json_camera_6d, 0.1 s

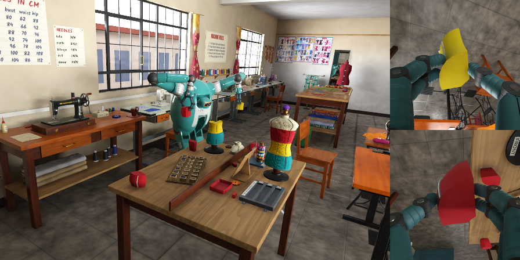R -66 -175 2136, -16 98 9, 84 18 -52, 44, tips 0 -31 145, 12 29 146, -12 32 147. L 431 -267 2559, 15 93 32, 29 -35 89, 31, tips 0 24 145, 12 -21 146, -12 -26 146. Base. Camera 1492, 5 -96 -27
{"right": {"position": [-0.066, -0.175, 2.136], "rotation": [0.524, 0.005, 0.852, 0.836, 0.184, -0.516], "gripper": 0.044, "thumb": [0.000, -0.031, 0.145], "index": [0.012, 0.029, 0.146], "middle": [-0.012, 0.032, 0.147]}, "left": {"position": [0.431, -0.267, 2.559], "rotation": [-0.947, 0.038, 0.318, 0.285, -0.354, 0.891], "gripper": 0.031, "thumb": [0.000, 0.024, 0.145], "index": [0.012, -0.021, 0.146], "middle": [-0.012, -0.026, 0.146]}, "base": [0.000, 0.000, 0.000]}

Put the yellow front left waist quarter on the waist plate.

{"right": {"position": [-0.065, -0.175, 2.136], "rotation": [0.524, 0.006, 0.852, 0.836, 0.186, -0.516], "gripper": 0.030, "thumb": [0.000, -0.015, 0.141], "index": [0.012, 0.017, 0.143], "middle": [-0.012, 0.018, 0.144]}, "left": {"position": [0.432, -0.267, 2.558], "rotation": [-0.948, 0.037, 0.316, 0.283, -0.356, 0.891], "gripper": 0.016, "thumb": [0.000, 0.009, 0.141], "index": [0.012, -0.013, 0.143], "middle": [-0.012, -0.010, 0.141]}, "base": [0.012, 0.022, -0.077]}
